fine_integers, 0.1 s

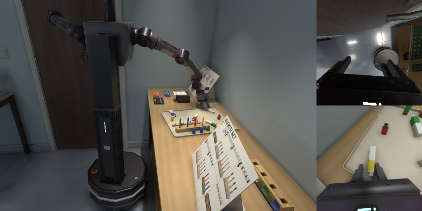R 260 -717 27, -35 -51 -78, -82 57 0, 36. L 405 380 279, 0 0 -100, 0 -100 0, 110. Base. Camera -1265 -546 706, 90 14 -41, 17 -99 2
26037,-71653,2671,11745,-22292,4058,3592,40540,38018,27920,31410,-4,-32,11000,0,0,0

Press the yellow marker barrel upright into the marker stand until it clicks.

26003,-71670,2312,11768,-22300,4074,3588,40499,38026,27927,31411,-4,-31,11000,0,4,0
